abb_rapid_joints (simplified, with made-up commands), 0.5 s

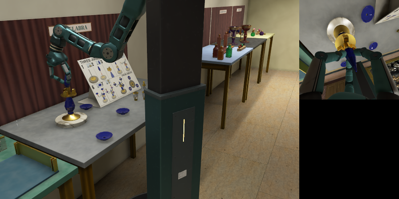R joints -40 23 94 13 -94 153, 406 278 228, -8 -23 -97, -33 -91 25, 21, tips 0 -16 148, 19 11 151, -15 9 150. Torso joints 827. Base. Camera -878 636 587, 78 -52 -35, -56 -83 -2
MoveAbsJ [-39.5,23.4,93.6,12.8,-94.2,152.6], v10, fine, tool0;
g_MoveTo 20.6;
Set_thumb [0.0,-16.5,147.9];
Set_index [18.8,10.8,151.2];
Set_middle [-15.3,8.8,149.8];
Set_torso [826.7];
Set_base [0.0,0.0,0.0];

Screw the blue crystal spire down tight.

MoveAbsJ [-39.8,23.7,93.0,12.6,-94.4,152.8], v10, fine, tool0;
g_MoveTo 24.1;
Set_thumb [0.0,-18.9,148.2];
Set_index [20.2,12.1,151.4];
Set_middle [-16.7,9.1,149.9];
Set_base [0.1,0.0,0.0];
